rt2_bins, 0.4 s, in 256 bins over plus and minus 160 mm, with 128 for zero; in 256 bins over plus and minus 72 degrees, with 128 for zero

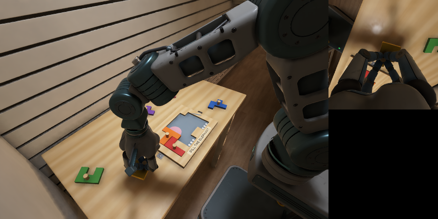R 416 379 836, 0 0 -100, 100 -10 0, 9, tips 0 -14 157, 14 0 157, 0 14 157, -14 0 157. Camera 176 522 1302, 52 -53 -67, -73 -68 -3

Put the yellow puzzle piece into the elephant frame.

0 128 122 132 128 128 131 255 128 128 128 128 128 128 128 128 128 128 128 128
